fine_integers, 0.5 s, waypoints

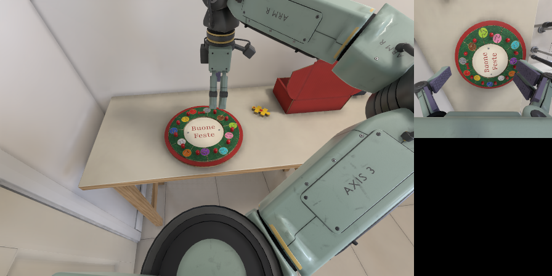R 655 -1 156, 0 0 -100, -100 -3 0, 120. Camera 231 5 470, 62 4 -78, 6 -100 0
65479,-84,15570,22488,-21906,32,11998

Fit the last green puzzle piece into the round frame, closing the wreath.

done
